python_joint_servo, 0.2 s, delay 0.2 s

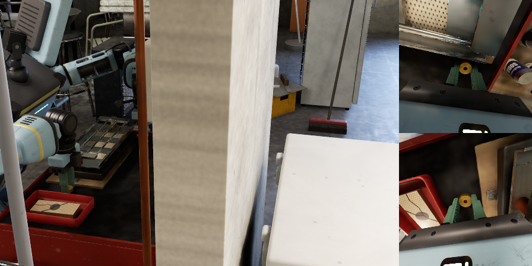R joints 131 56 -89 131 -78 94 -104, 379 -220 19, 0 0 -100, 0 100 0, 28. L joints 138 37 -103 105 105 -85 66, 489 162 20, -1 -1 -100, 0 100 -1, 26. Torso joints 385. Base. Camera 1052 -1462 798, -20 89 -40, 98 22 1
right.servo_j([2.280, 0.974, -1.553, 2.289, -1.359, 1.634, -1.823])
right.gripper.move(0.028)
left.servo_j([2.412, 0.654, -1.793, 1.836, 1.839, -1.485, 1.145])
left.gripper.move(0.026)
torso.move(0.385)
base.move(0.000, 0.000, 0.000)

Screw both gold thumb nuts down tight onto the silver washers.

right.servo_j([2.390, 0.942, -1.470, 2.215, -1.203, 1.735, -1.850])
right.gripper.move(0.015)
left.servo_j([2.513, 0.640, -1.749, 1.778, 1.945, -1.583, 1.124])
left.gripper.move(0.015)
